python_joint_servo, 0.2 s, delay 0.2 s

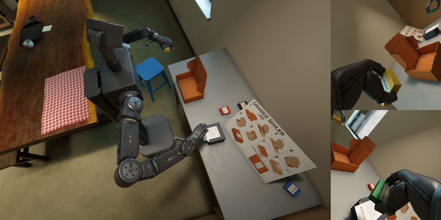R joints 50 108 -84 124 12 15 61, 384 -352 217, 36 25 -90, 74 52 44, 49, tips 13 9 105, 17 71 105, 4 71 105, -11 71 102, -23 67 92. L joints -44 52 41 125 100 -44 -42, 384 348 217, 36 -25 -90, -74 52 -44, 49, tips 13 -8 105, 18 -71 106, 3 -70 106, -11 -66 102, -23 -66 92. Torso joints 830. Base. Camera 235 -609 1119, -1 45 -89, 96 -26 -14
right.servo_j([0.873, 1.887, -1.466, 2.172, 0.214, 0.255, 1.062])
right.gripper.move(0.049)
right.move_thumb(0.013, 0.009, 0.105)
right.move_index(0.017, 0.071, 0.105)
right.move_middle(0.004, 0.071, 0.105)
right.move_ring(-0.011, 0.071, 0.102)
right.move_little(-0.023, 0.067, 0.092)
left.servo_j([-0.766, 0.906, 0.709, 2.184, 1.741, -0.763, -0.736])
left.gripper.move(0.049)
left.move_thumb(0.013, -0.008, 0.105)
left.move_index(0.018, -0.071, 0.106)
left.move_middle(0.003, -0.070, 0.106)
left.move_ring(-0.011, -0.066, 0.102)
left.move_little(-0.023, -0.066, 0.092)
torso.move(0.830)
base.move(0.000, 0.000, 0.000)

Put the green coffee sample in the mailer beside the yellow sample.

right.servo_j([0.873, 1.888, -1.465, 2.173, 0.214, 0.255, 1.062])
right.gripper.move(0.035)
right.move_thumb(0.013, 0.032, 0.101)
right.move_index(0.018, 0.058, 0.104)
right.move_middle(0.004, 0.062, 0.103)
right.move_ring(-0.011, 0.068, 0.102)
left.servo_j([-0.651, 1.040, 0.318, 2.289, 1.229, -0.594, -0.279])
left.gripper.move(0.034)
left.move_thumb(0.014, -0.032, 0.101)
left.move_index(0.018, -0.058, 0.105)
left.move_middle(0.004, -0.061, 0.103)
left.move_ring(-0.011, -0.064, 0.102)
